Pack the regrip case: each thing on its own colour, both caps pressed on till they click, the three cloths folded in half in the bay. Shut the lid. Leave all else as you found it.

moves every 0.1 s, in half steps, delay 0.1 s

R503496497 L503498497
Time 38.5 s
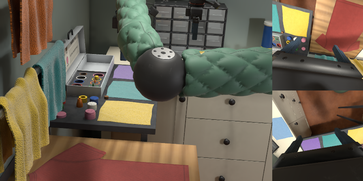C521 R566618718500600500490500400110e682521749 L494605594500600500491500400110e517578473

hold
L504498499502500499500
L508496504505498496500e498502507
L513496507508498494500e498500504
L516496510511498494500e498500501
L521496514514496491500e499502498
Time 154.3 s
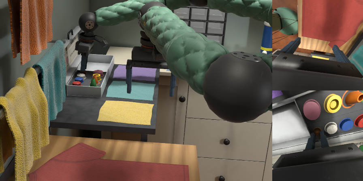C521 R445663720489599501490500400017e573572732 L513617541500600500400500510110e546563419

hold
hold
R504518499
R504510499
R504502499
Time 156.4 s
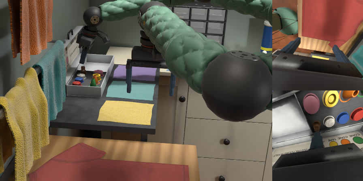C521 R443655720476597502490500400000e579569736 L513617541500600500400500510110e546563419

hold
R502506499
R502514499
R502514499
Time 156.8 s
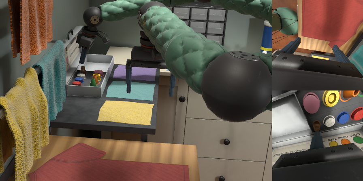C521 R443656720476597502490500400000e579569736 L513617541500600500400500510110e546563419

R502508499
R502504499
R503504497
R503508497
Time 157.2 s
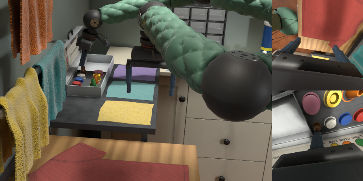C521 R443658721476597502490500400000e578570736 L513617541500600500400500510110e546563419

R503512497
R503518497
R504522499
R504526499
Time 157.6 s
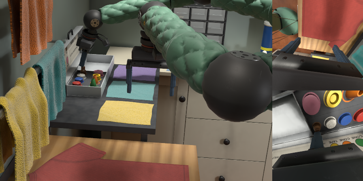C521 R443659720476597502490500400000e578571736 L513617541500600500400500510110e546563419

R504532499
R504536499
R504540499
hold
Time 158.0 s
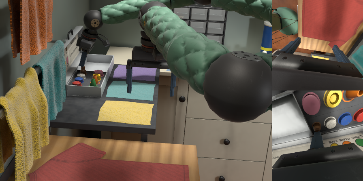C521 R443659720475597503490500400000e578571736 L513617541500600500400500510110e546563419

hold
R504528499e484508487
R504514499
R503502497
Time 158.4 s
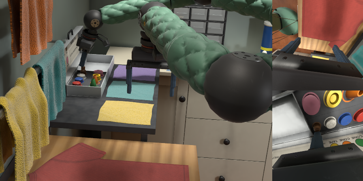C521 R443659720475597503490500400000e577570735 L513617541500600500400500510110e546563419

R503490497500500500526
R506488498
R510488497
R515488496
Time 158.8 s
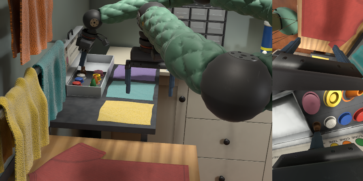C521 R442658720476597503490500400000e578570736 L513617541500600500400500510110e546563419

R515492496
R510500497
R503510497
R500514497
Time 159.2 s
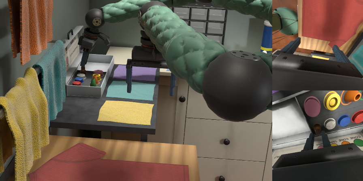C521 R445657720476597503490500400026e580569737 L513617541500600500400500510110e546563419

R500512497
hold
hold
R503494497500500500497
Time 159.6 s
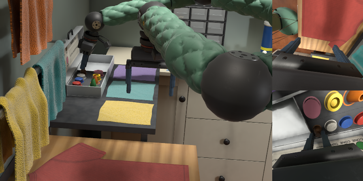C521 R444661720476597503490500400026e579571737 L513617541500600500400500510110e546563419

hold
hold
R502498499500500500497
hold
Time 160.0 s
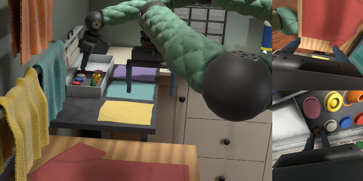C521 R444660720476597502490500400021e579571737 L513617541500600500400500510110e546563419

R503496497500500500497
R503494497
R503494497500500500497
hold
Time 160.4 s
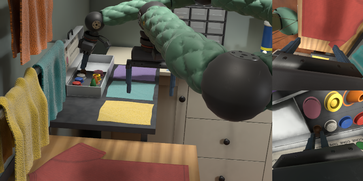C521 R445660720476597502490500400018e580571737 L513617541500600500400500510110e546563419

R502496499500500500497
hold
R503492497
R503490497
R503486497
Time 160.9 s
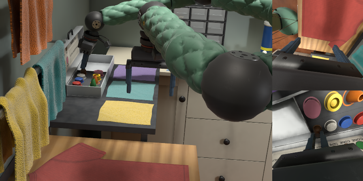C521 R445660720476597502490500400017e580571737 L513617541500600500400500510110e546563419

R502488499
R502490499
hold
R503494497501500502497
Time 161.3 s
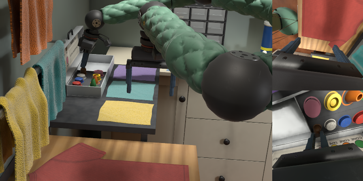C521 R445659720476597502490500400017e580570737 L513617541500600500400500510110e546563419

hold
R503496497500500500500
hold
hold
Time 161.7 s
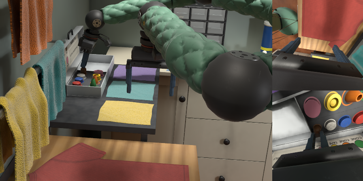C521 R445659720476597502490500400017e580570737 L513617541500600500400500510110e546563419

R502498499
R502502499
R502504496
R502504496
hold
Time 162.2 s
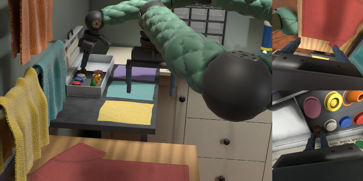C521 R445660720476597502490500400017e580571737 L513617541500600500400500510110e546563419

R502498499500500500510
hold
R503496497
hold
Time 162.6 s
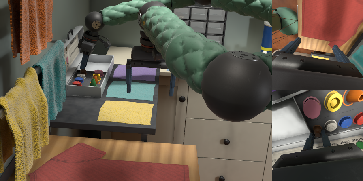C521 R444661720476597502490500400027e580571737 L513617541500600500400500510110e546563419

hold
hold
R506482498e486496489
R509466498 L503498503500500500460
R509456498 L506504526500500500460
